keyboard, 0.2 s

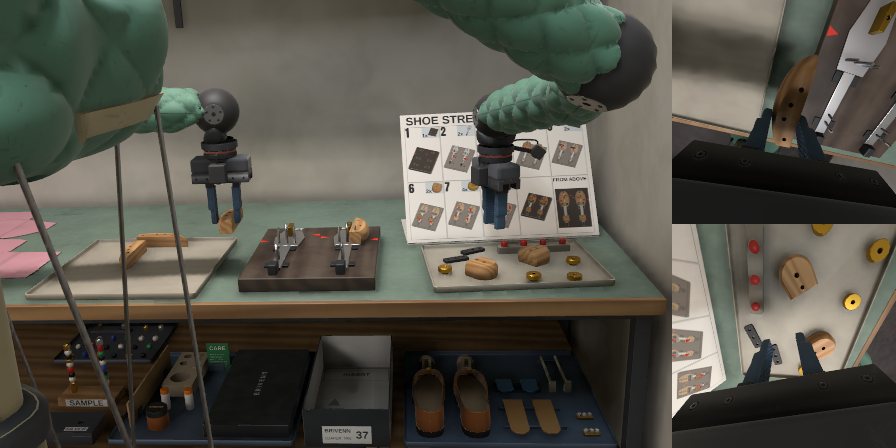R 294 417 1353, 0 100 0, 30 0 -96, 33. L -237 382 1352, 0 100 0, 100 0 -5, 34. Base. Camera 507, -1 29 96, 100 5 0

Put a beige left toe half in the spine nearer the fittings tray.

L> d44 r1 w20 x34
